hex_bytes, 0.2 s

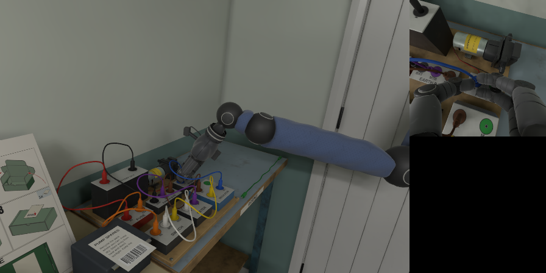R -38 426 810, -48 86 15, 30 0 95, 1, tips 0 -16 159, 15 7 157, -15 8 159. Base. Camera 1304, 3 33 94, 100 -8 0

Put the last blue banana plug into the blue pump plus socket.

8157F87DC800800800E5A80078C81E8008B181280087E80C800800800
